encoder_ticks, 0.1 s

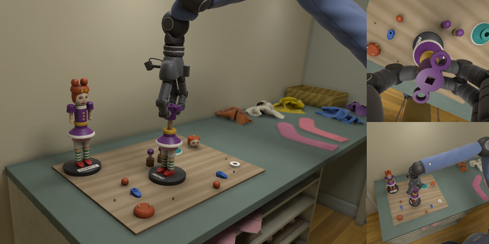R joints 130 11 -117 97 -68 36 -104, 740 59 216, 1 -1 -100, 14 -99 1, 28, tips 0 -26 158, 15 25 160, -15 25 160. Torso joints 512. Camera 290 885 488, 42 -86 -30, -89 -46 6
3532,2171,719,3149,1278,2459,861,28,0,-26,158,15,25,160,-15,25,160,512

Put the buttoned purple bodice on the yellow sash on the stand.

3513,2173,717,3161,1288,2434,874,13,0,-21,157,15,19,158,-15,22,158,512
